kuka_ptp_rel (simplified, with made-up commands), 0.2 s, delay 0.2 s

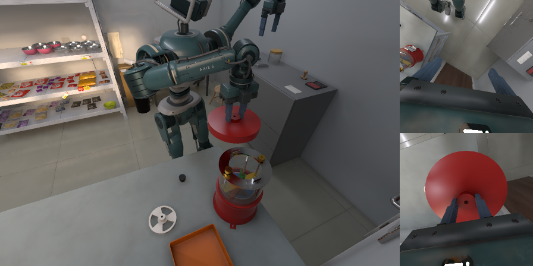R joints 107 39 -87 86 102 -105 73, 497 -202 404, 1 0 -100, 40 92 0, 39. L joints -8 133 47 100 -39 107 -139, 317 270 568, 0 0 -100, 0 100 0, 110. Torso joints 477. Base. Camera 763 -653 775, -52 54 -66, 72 70 1

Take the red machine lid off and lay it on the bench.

R: PTP_REL {A1 -1.56, A2 2.13, A3 -2.13, A4 8.99, A5 -0.62, A6 4.37, A7 6.06}
R: GRIP(29.5)
L: PTP_REL {A1 -0.05, A2 0.02, A3 -0.01, A4 0.01, A5 -0.02, A6 -0.05, A7 0.00}
